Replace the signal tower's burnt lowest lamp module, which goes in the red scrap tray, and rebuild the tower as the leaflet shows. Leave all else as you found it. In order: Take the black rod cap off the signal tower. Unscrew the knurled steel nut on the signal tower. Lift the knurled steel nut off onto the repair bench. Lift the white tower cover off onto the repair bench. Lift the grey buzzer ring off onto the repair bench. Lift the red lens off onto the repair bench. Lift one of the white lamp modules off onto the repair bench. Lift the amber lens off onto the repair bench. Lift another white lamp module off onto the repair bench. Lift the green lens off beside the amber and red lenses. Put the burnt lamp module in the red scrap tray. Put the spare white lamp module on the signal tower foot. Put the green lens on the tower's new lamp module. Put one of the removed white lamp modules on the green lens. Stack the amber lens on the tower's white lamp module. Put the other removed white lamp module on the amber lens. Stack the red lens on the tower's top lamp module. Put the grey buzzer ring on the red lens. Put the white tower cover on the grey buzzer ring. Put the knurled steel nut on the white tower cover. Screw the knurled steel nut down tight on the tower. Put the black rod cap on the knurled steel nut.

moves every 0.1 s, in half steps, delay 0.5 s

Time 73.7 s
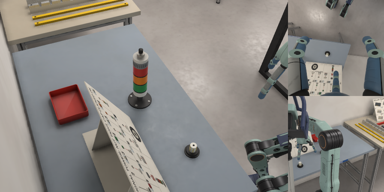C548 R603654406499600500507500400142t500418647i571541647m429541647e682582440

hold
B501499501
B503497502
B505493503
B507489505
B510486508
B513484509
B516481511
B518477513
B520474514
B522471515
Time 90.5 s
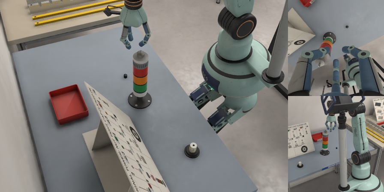C548 R493667469500600500563500578038t500473647i524513647m476514647e570586504

R500512500
hold
hold
hold
hold
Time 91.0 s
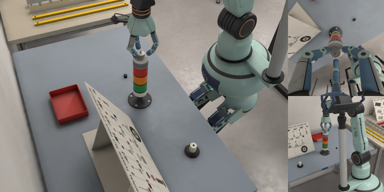C548 R499668457500600501565499576038t500473647i524513647m476514647e570587502

Rt500506500i495498500m505497500
hold
Rt500506500i495497500m505497500
Rt500506500i495497500m505497500
Rt500501500i495497500m505497500
Rt500500499i497499499m505497499
Rt500506497i494497497m506497497
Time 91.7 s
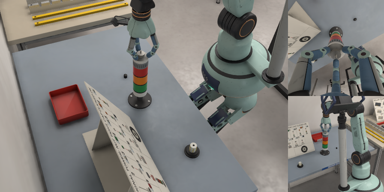C548 R499669457500600500565500576036t500475647i523513647m477513647e570587502

R500502500t500514495i487492493m513493493
Rt500519491i480488488m519489488
Ri480487488m520488488
R500500500500492500500t500518491
R500500500500476500500
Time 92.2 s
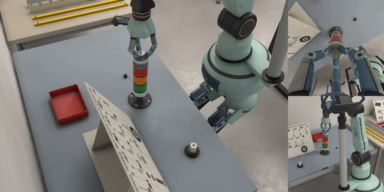C548 R499669457500600500565500576025t500479647i518510647m483510648e570587502

R500500500500454500500t500517492
R500500500500434500500
R500500500500418500500
R500500500497404500500
R500500500497396500500
R500500500500394500500i482485488
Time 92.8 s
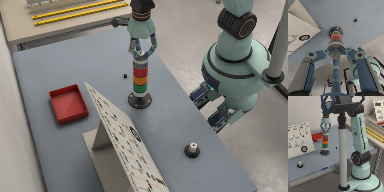C548 R499669457500600500558500581022t500481647i516511646m484509646e570587502

R500500500500394500500
R500500500500392500500
R500500500500394500500
R501500498500392500500
R501500498498392499500
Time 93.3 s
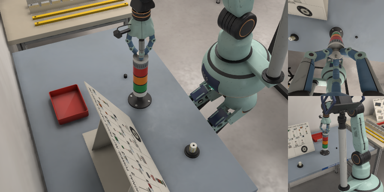C548 R499669457500600500483500599022t500481647i516511646m484510646e570587502

R502500501498394499500m519487488
R502500501498392499500
R503498500500392500500
R503498500499392502500
R502500501499394502500
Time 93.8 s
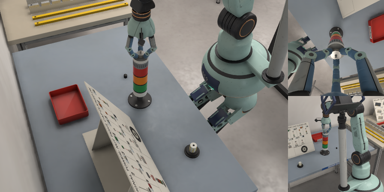C548 R499669457500600501408500538022t500481647i516510646m484510646e570587502

R502500501500392500500
R502498501501394498500
R502498501500392500500
R502500501500392500500i482485488m518486488
R502498501500390500500
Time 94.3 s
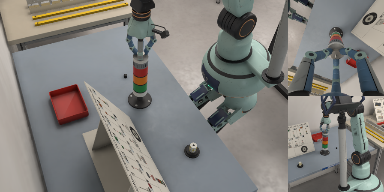C548 R499669457500600500418500442022t500481647i516510646m484510646e570587502

R502498501500392500500
R502500501500394500500
R502500501500392500500
R502498501500392500500
R500498503498392499500i483484489m519487488
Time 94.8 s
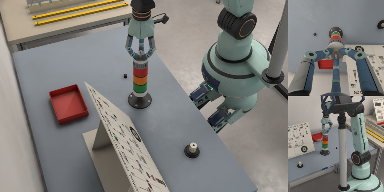C548 R499669457499600500505500400022t500481647i516510646m484510646e570587502

R499498502498392499500
R500498500500392500500
R500500500499416502500
R500500500499458502500
R500498500500490500500
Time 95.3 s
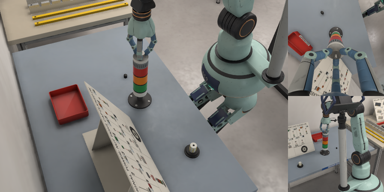C548 R499669457500600500587500450022t500481647i516510646m484509646e570587502

hold
hold
R499500502500506500500t500509496i491492495m509493495
R499500502500512500500t500499500i499500500m500499500
R498498499500528500500t500498500i502501500m498501500
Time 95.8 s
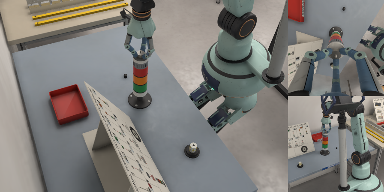C548 R499669457500600500596500526022t500481647i516509646m484509646e570587502

R498500499500550500500t500496500i503502500m497502500
R500500500500578500500t500496500i504502500m496501500
R500500500501600498500i503502500
R500500500501610498500m498501500
R500500500502610501500
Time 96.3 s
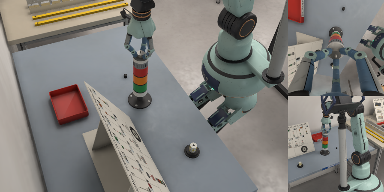C548 R499669457500600500597500523023t500480647i517509647m484510647e570587502

R500500500502612501500
R500500500500610500500
R500500500501610498500
R500500500501610498500
R500500500500612500500
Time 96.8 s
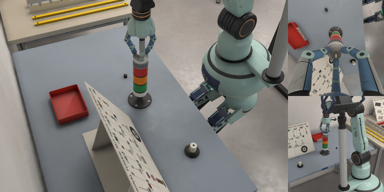C548 R499669457500600500586500450033t500475647i521512647m479512647e570587502

R500500500500610500500
R500500500500610500500
R500500500500610500500
R500500500500612500500
R500500500500612500500
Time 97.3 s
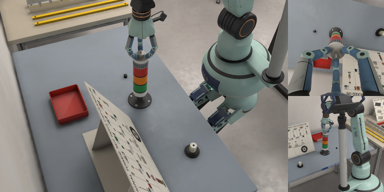C548 R499669457500600501499501400034t500475647i522512647m479512647e570587502

R500500500500610500500
R500500500500612500500
R500500500501612498500
R500500500501612498500
R500500500500612500500
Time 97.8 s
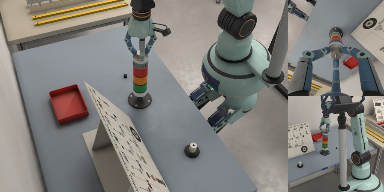C548 R499669457500600500413500450034t500475647i522512647m479512647e570587502

R500500500502612501500
R500500500502610501500
R500500500500612500500
R500500500500612500500
R500500500500610500500
